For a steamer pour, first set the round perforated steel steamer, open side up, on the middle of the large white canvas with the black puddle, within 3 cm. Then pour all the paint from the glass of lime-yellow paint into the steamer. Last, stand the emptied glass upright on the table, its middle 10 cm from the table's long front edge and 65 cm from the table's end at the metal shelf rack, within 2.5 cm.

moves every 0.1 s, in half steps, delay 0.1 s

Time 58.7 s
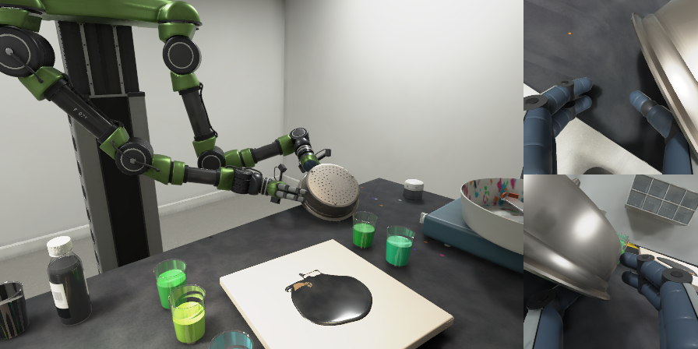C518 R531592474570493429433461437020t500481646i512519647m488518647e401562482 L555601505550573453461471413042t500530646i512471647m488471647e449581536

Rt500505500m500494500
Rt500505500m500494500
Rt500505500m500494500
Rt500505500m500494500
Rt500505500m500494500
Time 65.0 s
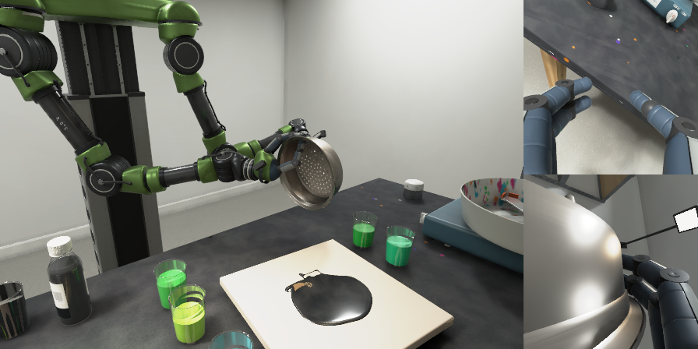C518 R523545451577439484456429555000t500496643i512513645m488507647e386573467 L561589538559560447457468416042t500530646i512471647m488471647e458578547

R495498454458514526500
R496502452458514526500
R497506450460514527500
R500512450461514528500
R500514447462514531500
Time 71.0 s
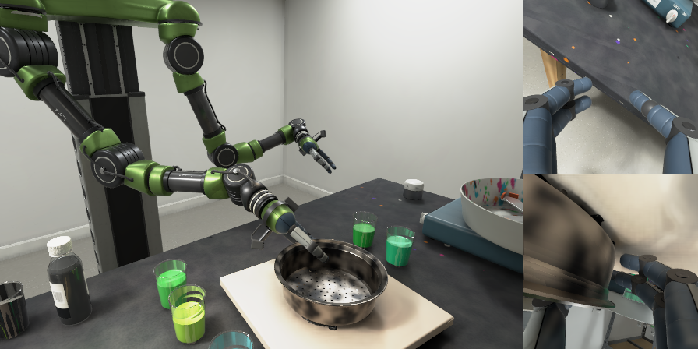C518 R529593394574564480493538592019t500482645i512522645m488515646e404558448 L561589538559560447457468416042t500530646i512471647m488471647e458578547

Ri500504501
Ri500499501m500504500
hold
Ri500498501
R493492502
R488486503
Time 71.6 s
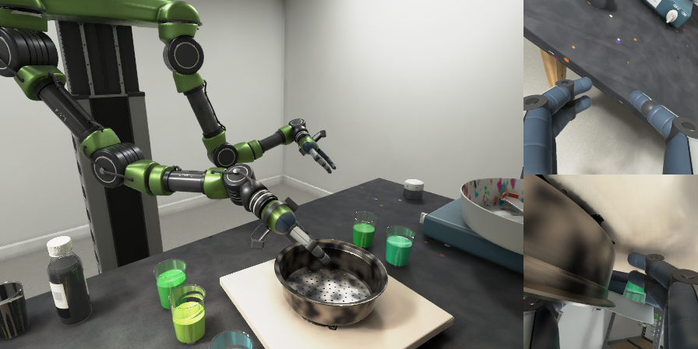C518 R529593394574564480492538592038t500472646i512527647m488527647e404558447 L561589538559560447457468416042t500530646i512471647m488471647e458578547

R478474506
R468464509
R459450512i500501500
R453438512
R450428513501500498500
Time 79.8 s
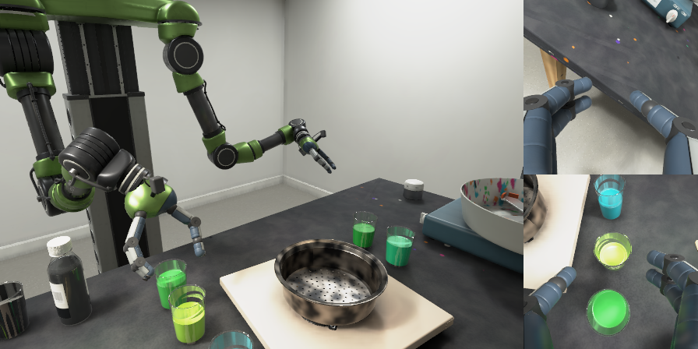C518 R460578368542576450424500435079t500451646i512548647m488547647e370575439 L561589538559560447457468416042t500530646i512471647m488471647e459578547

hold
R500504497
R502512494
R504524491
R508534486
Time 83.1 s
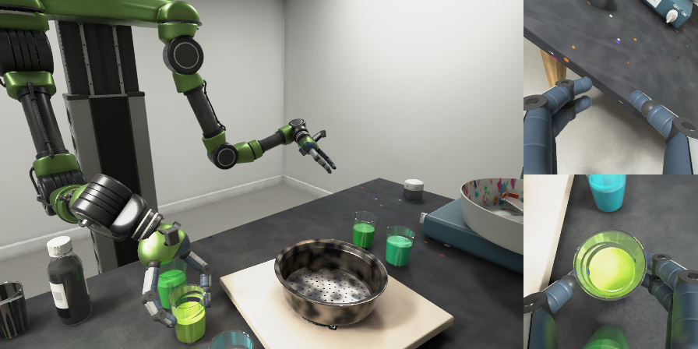C518 R467597359542576451424500435048t500468645i512534647m488532647e372573436 L561589538559560447457468416042t500530646i512471647m488471647e459578547

Rt500528490i500476494m500476493
R497488500
R497476500t500527491
R497452500
R497432500
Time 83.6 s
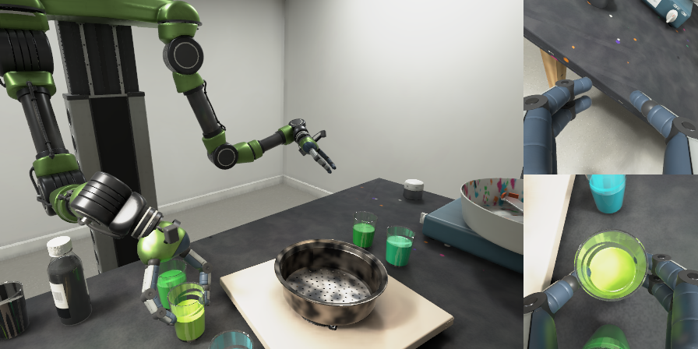C518 R467594359542576451424500435047t500469645i512534646m488532646e372573436 L561589538559560447457468416042t500530646i512471647m488471647e459578547

R497406500
R497392500
R497390500
R497400500
R496422502
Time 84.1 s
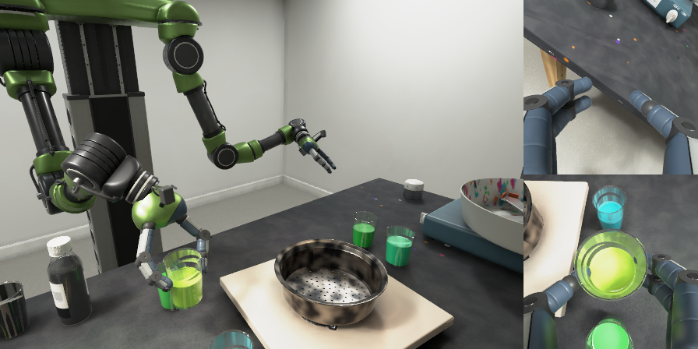C518 R467577359542576451424500435047t500469645i512534646m488532646e375570433 L561589538559560447457468416042t500530646i512471647m488471647e458578547

R497444500
R497466500
R497482500
hold
hold
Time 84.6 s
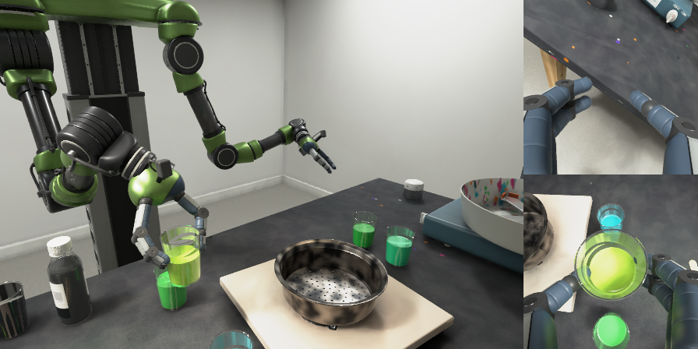C518 R467568359542576451424500435047t500469645i512534646m488532646e378568430 L561589538559560447457468416042t500530646i512471647m488471647e458578547

hold
R506496502498498503500
R515496504495494506500
R534496508490488513500
R550494510484484518500
R570492513479478524500
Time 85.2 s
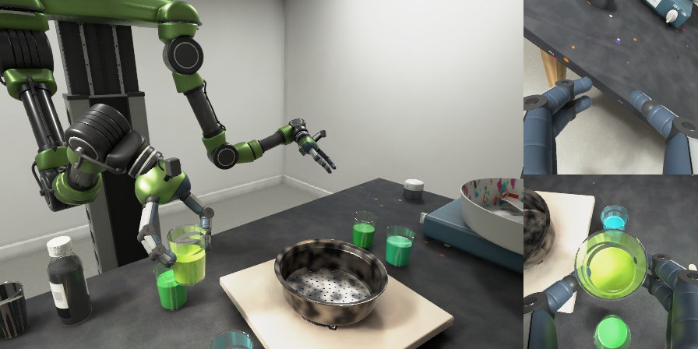C518 R470568360540577450427495432047t500469645i512534646m488532646e380567429 L561589538559560447457468416042t500530646i512471647m488471647e458578547

R584492515477476528500
R592492517474472531500
R594492518473472532500
R594492518472472534500
R594490518472472534500
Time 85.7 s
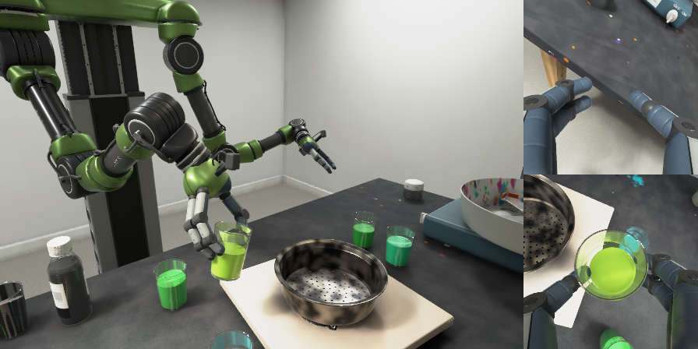C518 R487567362534575444443469424047t500469645i512534646m488532646e394558427 L561589538559561447457468416042t500530646i512471647m488471647e458578547

R594490518472470534500
R594490518473470532500
R594492518473470532500
R590492517472472531500
R580492517472474531500
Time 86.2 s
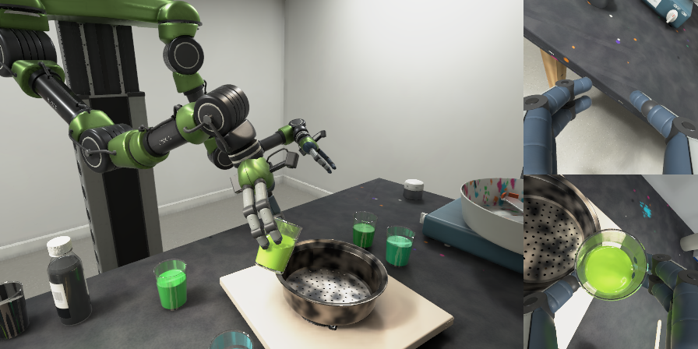C518 R507566365529571436468444423047t500469645i512534646m488531646e410542428 L561589538559560447457468416042t500530646i512471647m488471647e458578547

R565492516470476530500
R546490512470478527500
R528492509469480524500
R515492506469484522500
R508494503467486520500
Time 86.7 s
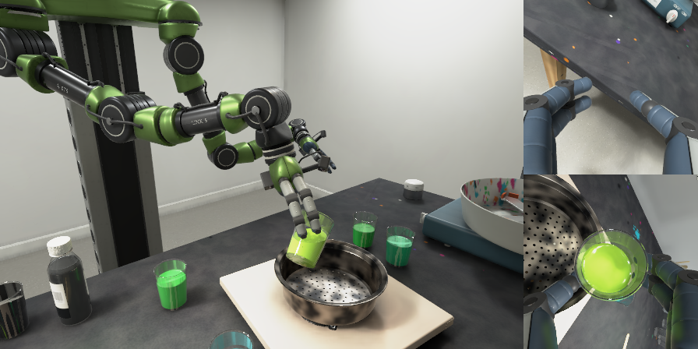C518 R518565367526562426492425434047t500469645i512534646m488531646e422525431 L561589538559560447457468416042t500530646i512471647m488471647e458578547

R505494504466486519500
R502494504466486519500
R502494507464486518500
R502494507465486516500
R502492507465486516500
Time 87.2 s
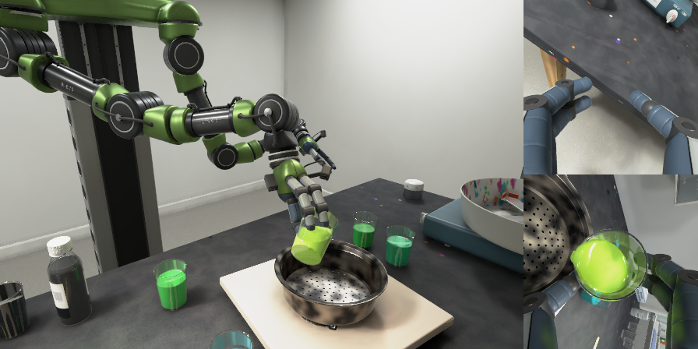C518 R520564367527546415510411455047t500469645i512534646m488531646e425525437 L561589538559560447457468416042t500530646i512471647m488471647e458578547

R502490507465488516500
R501490508464488515500
R501490508462486514500
R502490511462486514500
R501488508459486514500
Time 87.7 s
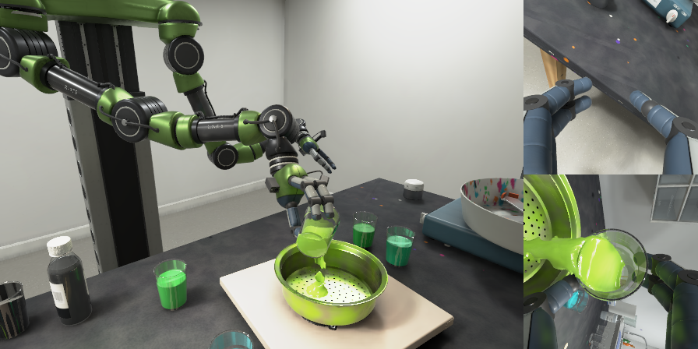C518 R521562368531527409523405480047t500469645i512534646m488531646e425529441 L561589538559560447457468416042t500530646i512471647m488471647e458578547

R502488511456486515500
R503488512455484514500
R502488514453484512500
R500488513453482512500
R501488516452482511500
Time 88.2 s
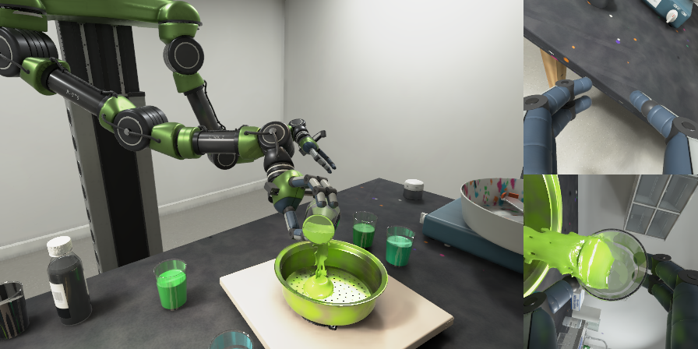C518 R523560370540502408533406512047t500469645i512534646m488531646e422535446 L561589538559560447457468416042t500530646i512471647m488471647e458578547

R500488517452484511500
R500488517450484510500
R498486516451484508500
R496488515455484506500
R498488513461486506500
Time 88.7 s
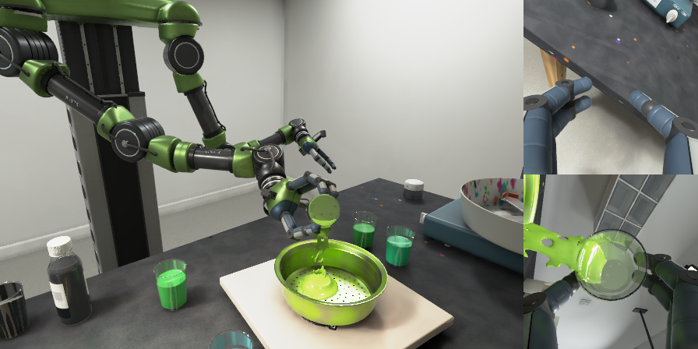C518 R524557373550479416535417542047t500469645i512534646m488531646e419541448 L561589538559560447457468416042t500530646i512471647m488471647e458578547

R497490510468488503500
R497494508478492503500
hold
R496496502493498500500
hold
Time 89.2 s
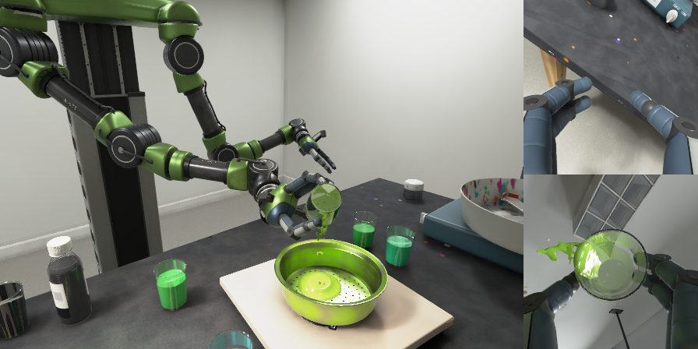C518 R524556375555466424534426558047t500469645i512534646m488531646e416545448 L561589538559560447457468416042t500530646i512471647m488471647e458578547

hold
hold
hold
hold
hold
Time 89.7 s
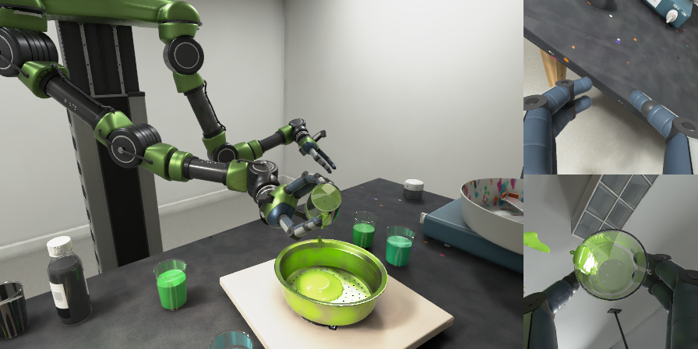C518 R524556375556465425534427559047t500469645i512534646m488531646e416545448 L561589538559560447457468416042t500530646i512471647m488471647e458578547

hold
hold
hold
hold
hold
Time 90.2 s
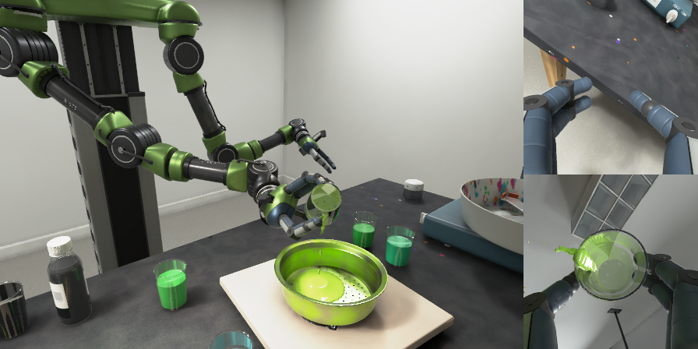C518 R524556375556465425534427559047t500469645i512534646m488531646e416545448 L561589538559560447457468416042t500530646i512471647m488471647e458578547

hold
hold
hold
hold
hold
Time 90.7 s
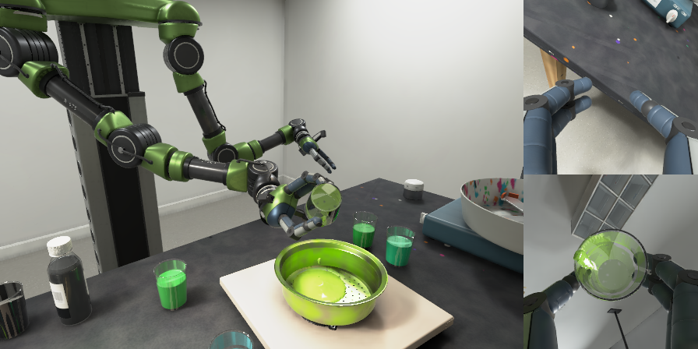C518 R524556375556465425534427559047t500469645i512534646m488531646e416545448 L561589538559560447457468416042t500530646i512471647m488471647e458578547

hold
hold
hold
R494494501
hold
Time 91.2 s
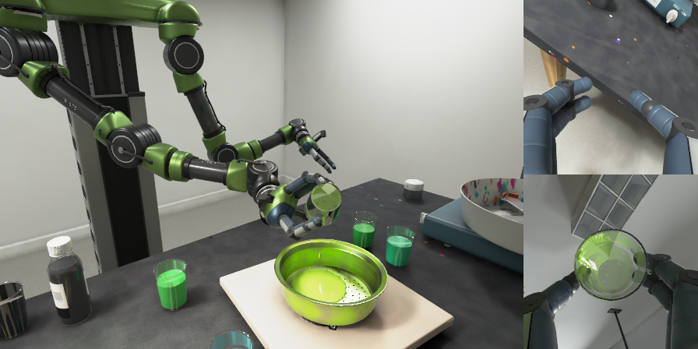C518 R524556375556465425534427559047t500469645i512534646m488531646e416545448 L561589538559560447457468416042t500530646i512471647m488471647e458578547

hold
hold
hold
hold
hold
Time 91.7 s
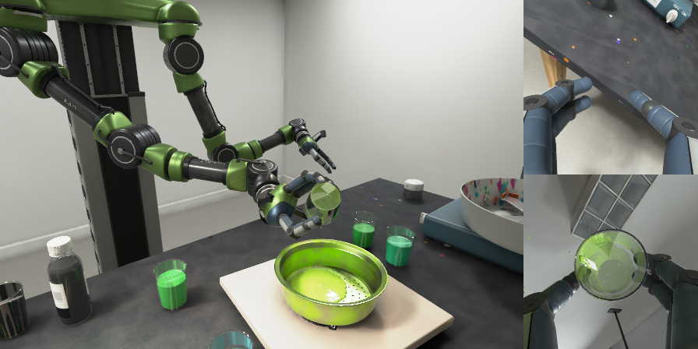C518 R524555375556465425534427559047t500469645i512534646m488531646e416546448 L561589538559560447457468416042t500530646i512471647m488471647e458578547

hold
hold
hold
hold
hold
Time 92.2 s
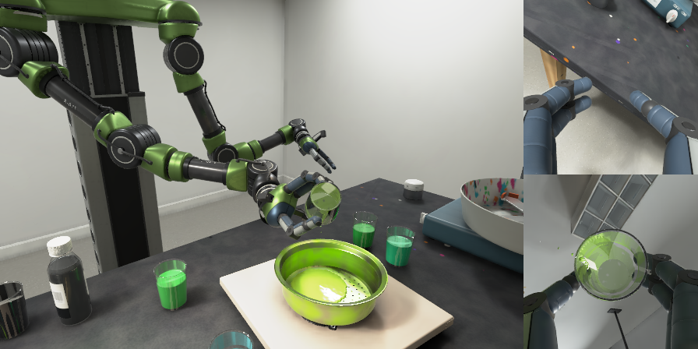C518 R524555375556465425534427559047t500469645i512534646m488531646e416546448 L561589538559560447457468416042t500530646i512471647m488471647e458578547

hold
hold
hold
hold
hold
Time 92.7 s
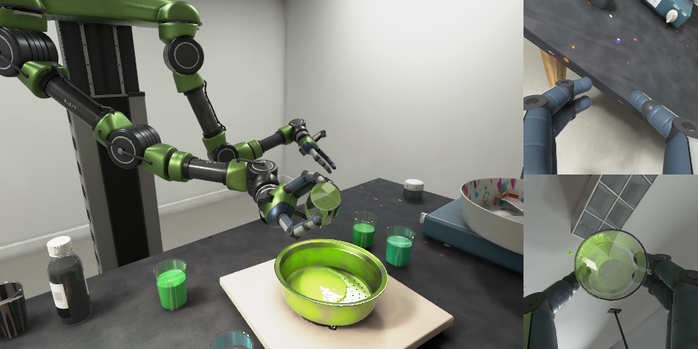C518 R524555375556465425534427559047t500469645i512534646m488531646e416546448 L561589538559560447457468416042t500530646i512471647m488471647e458578547

hold
hold
hold
hold
hold
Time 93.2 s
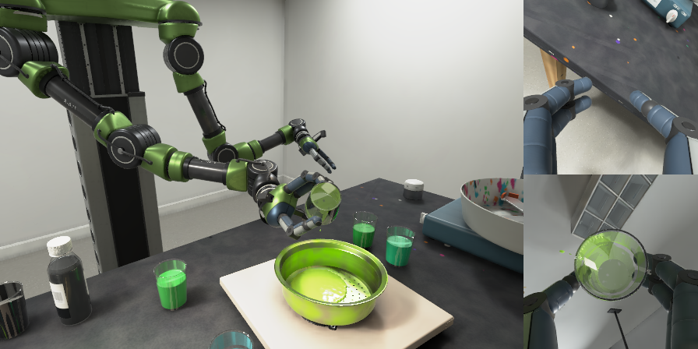C518 R524555375556465425534427559047t500469645i512534646m488531646e416546448 L561589538559560447457468416042t500530646i512471647m488471647e458578547

R496498499506500499500
R497500498511500498500
R495502494520500497500
R494504491527500498500
R495508486537500498500
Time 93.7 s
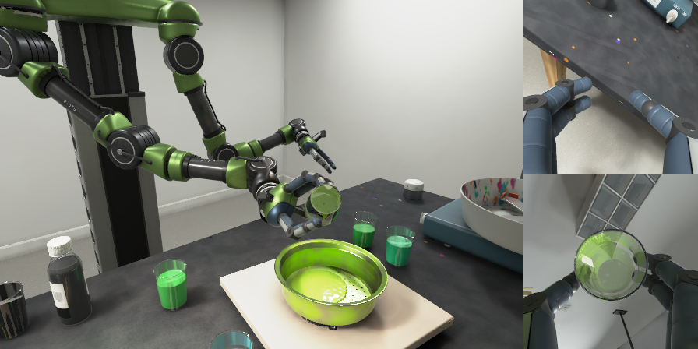C518 R524556374555470422533423554047t500469645i512534646m488531646e416546448 L561589538559560447457468416042t500530646i512471647m488471647e458578547

R495508486545500496500
R496508485551500496500
R498508486552502494500
R498506486552504494500
R495504486552504494500
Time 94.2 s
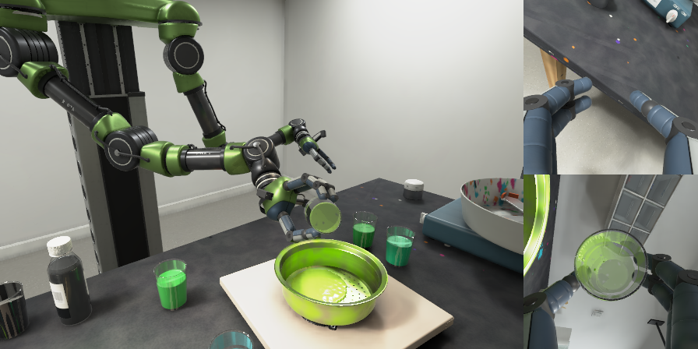C518 R523559371554496416531408524047t500469645i512534646m488531646e415546446 L561589538559560447457468416042t500530646i512471647m488471647e458578547

R495506486552504494500
R495504486552506494500
R494506488552506494500
R493506492552506494500
R491506506552506491500
